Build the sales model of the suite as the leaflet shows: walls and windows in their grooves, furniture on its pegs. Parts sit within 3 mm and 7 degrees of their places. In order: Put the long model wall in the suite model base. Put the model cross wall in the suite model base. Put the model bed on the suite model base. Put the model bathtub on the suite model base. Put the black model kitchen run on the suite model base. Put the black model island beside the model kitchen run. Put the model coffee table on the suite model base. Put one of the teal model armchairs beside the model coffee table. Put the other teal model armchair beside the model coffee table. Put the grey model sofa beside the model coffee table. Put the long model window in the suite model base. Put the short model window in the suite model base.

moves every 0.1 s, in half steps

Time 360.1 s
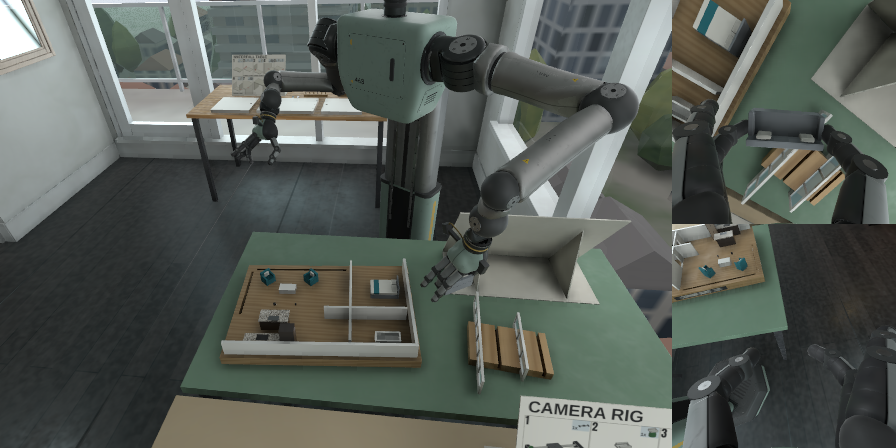C537 R434660568485571431402500522056t500463645i523598633m500536647r477600632e506619655 L572674427490597522591500541078t500551645i523420645m500455647r477422645e638572439

L396494510500512500500e423524451
L396494507499512501500
L398494509499512501500
L396498510500512500500
L396498510500512500500e403514467
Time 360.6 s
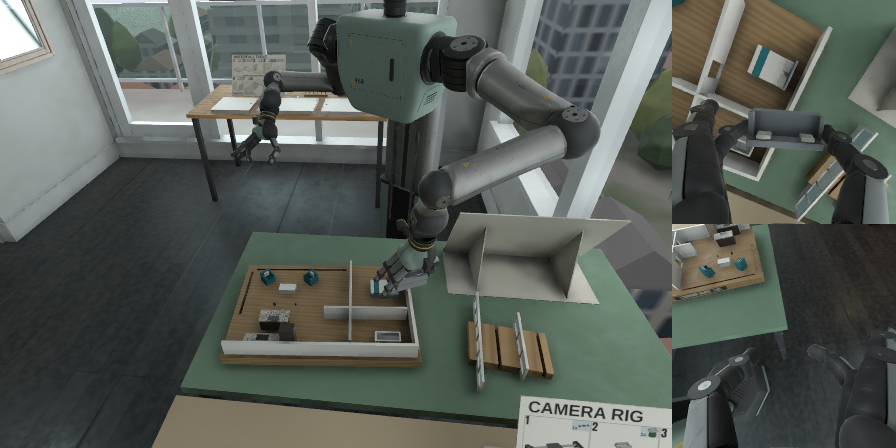C537 R434660568485571431402500522056t500463645i523598633m500536647r477600632e506619655 L546673429493597523595500531078t500551645i523420645m500455647r477422645e615579427

L396498510500512500500e398500471
L399500508500512500500e391486475
L399502508499512501500e390494483
L398502509499512501500e390494491
L399504510499512501500e385490498
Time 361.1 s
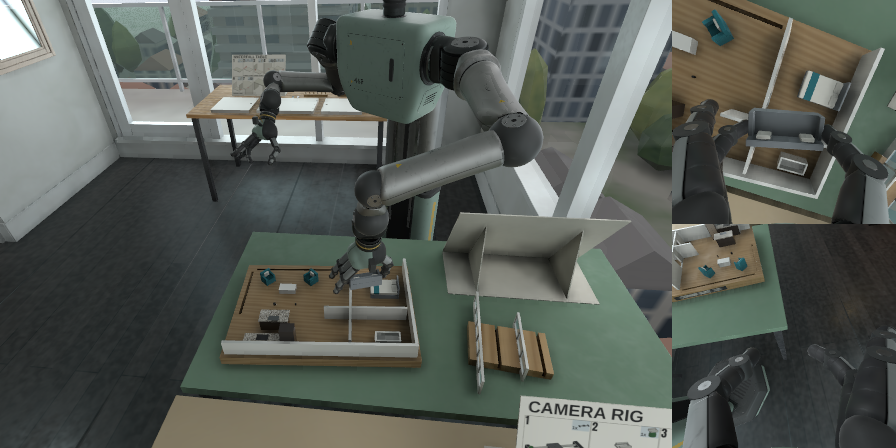C537 R434660568485571431402500522056t500463645i523598633m500536647r477600632e506619655 L514674432496597524598499518078t500551645i523420645m500455647r477422645e585578422

L399504508499512501500e385494507
L399508508499512501500
L399512508499512501500
L400514509500512500500
L400516509500512500500
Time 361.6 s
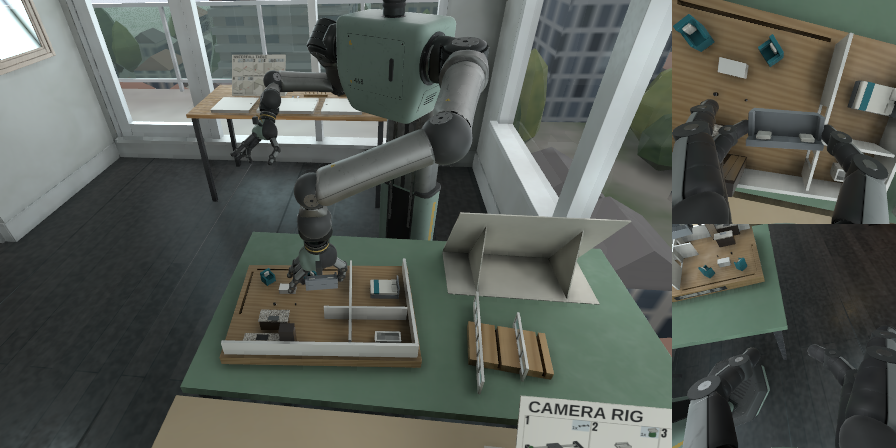C537 R434660568485571431402501522056t500463645i523598633m500536647r477600632e506618655 L486676434499597525600499507078t500551645i523420645m500455647r477422645e554579428

L402520508499512501500
L412528507499510501500
L422536506499510501500e383522597
L446538503e409524590
L467534500497504503500
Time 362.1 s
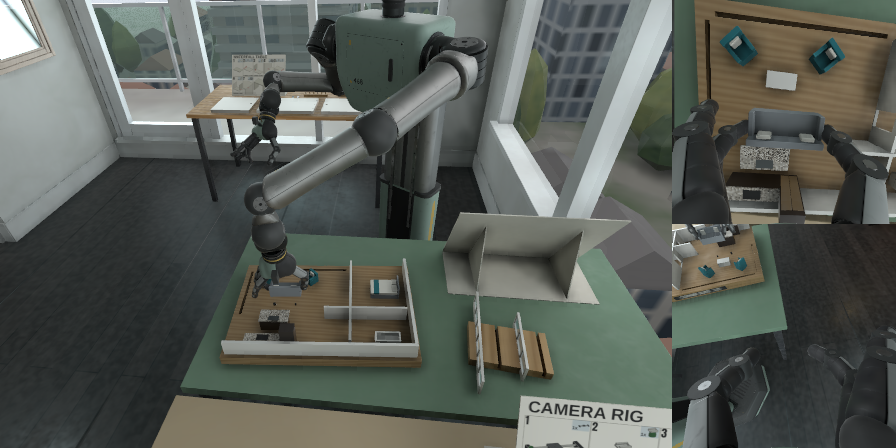C537 R433660569485571431402501522056t500463645i523598633m500536647r477600632e506619655 L463686436502597525600499497078t500551645i523420645m500455647r477422645e523585450

L489532497
L500524497
L504518499
L503512500499500501500
L503510503
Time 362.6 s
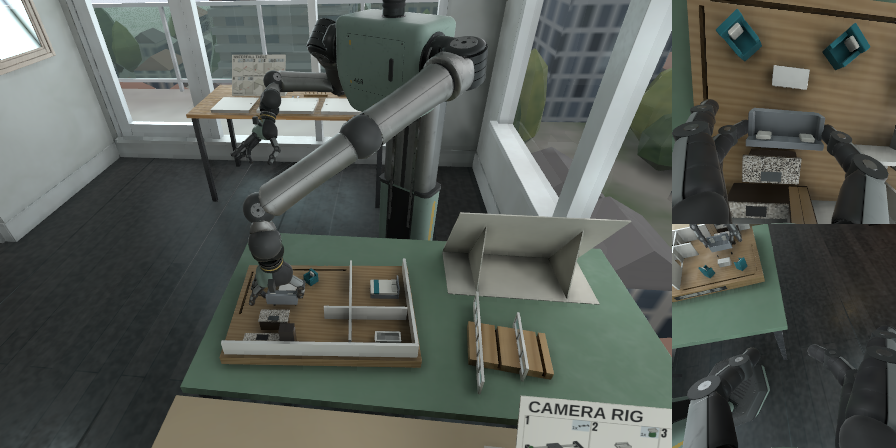C537 R434660568485571431402501522056t500463645i523598633m500536647r477600632e506619655 L461692436501597525600500497078t500551645i523420645m500455647r477422645e518591459

L504506502
hold
hold
hold
hold
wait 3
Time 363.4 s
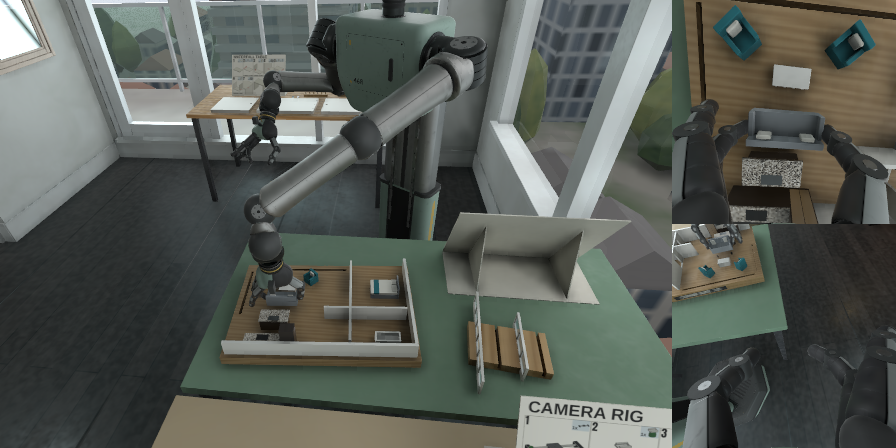C537 R434660568485571431402501522056t500463645i523598633m500536647r477600632e506619655 L461694436501597524600500497078t500551645i523420645m500455647r477422645e518592459

L508498500
hold
hold
L506496503
hold
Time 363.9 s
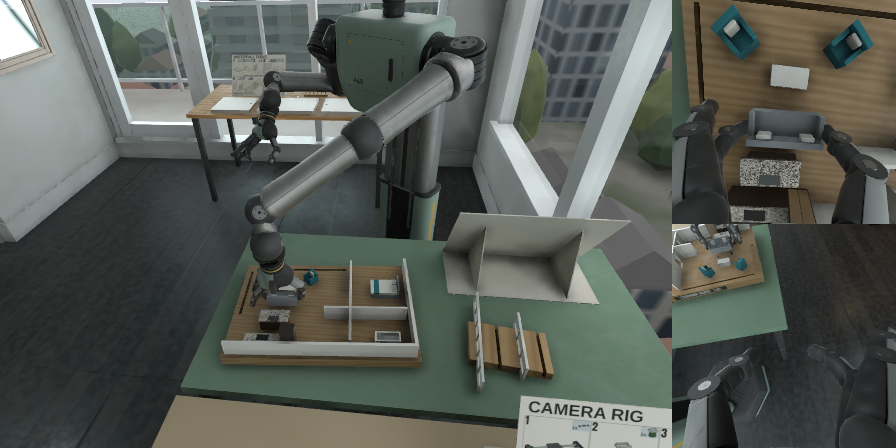C537 R434660568485571431402501522056t500463645i523598633m500536647r477600632e506619655 L461693436501597524600500497078t500551645i523420645m500455647r477422645e518592458

hold
L506502503
L507504507
L509504510499500501500
L508504509e507504493
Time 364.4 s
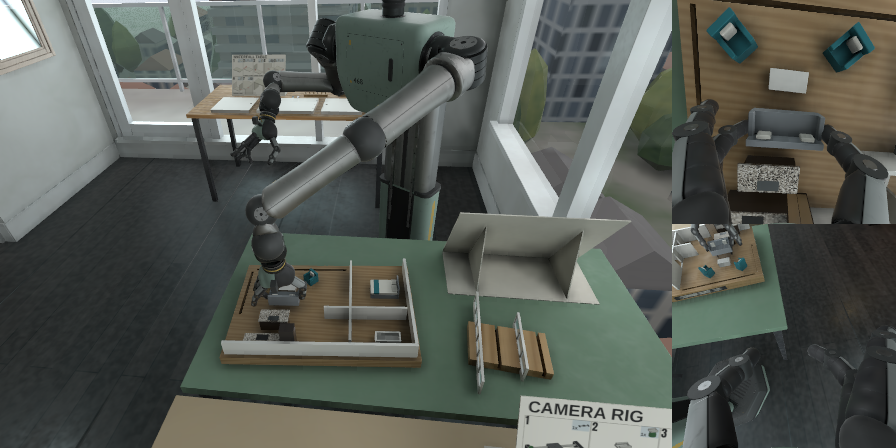C537 R433660568485571431402501522056t500463645i523598633m500536647r477600632e506619655 L462695437501597523600500497078t500551645i523420645m500455647r477422645e520591456

L506506503499500501500e497510508
L503508503
L503508503
L503508503
L504508502
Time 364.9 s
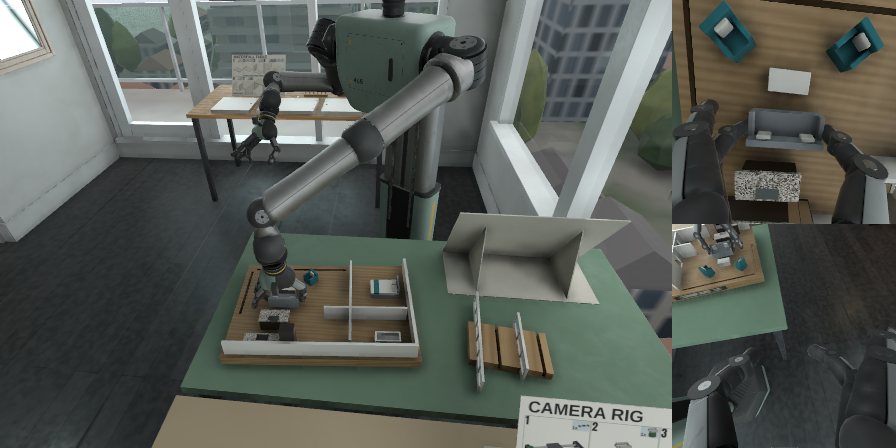C537 R433660569485571431402501522056t500463645i523598633m500536647r477600632e506618655 L462697438501597523600500497078t500551645i523420645m500455647r477422645e519594459

L504508502
L504498502
hold
hold
L503498500
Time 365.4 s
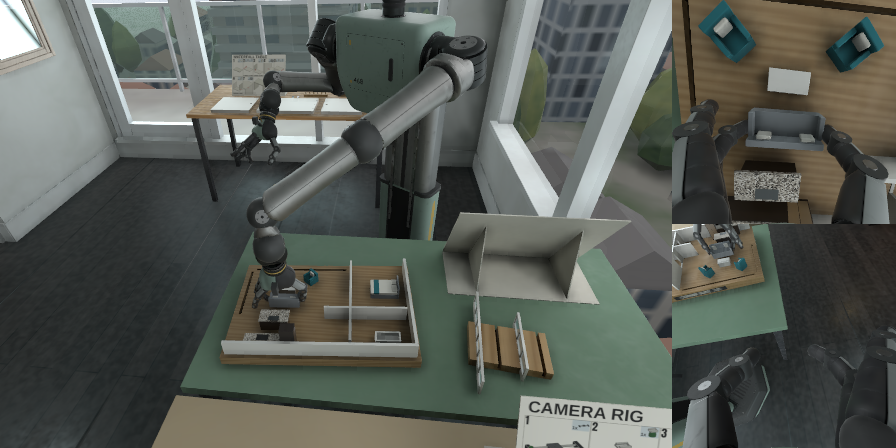C537 R433660568485571431402501522056t500463645i523598633m500536647r477600632e506619655 L462697438501597523600500497078t500551645i523420645m500455647r477422645e519594459

hold
hold
hold
L506496500
L506490500
